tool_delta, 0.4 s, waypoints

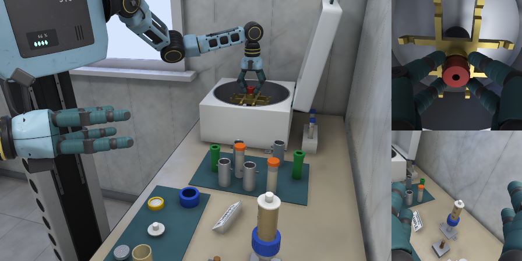R -136 202 428, 91 10 41, 42 -29 -86, 112, tips 19 -66 131, 19 66 131, -19 66 131, -19 -66 131. L 202 424 1179, 0 100 0, 95 0 -32, 24, tips 18 20 131, 19 -20 131, -19 -20 131, -19 20 131. Base. Camera 602, -2 45 89, 100 5 0

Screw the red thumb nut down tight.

R500500500500500500500 L500500500500500500489t500496500i500506500m500505500r500495500 B500500500
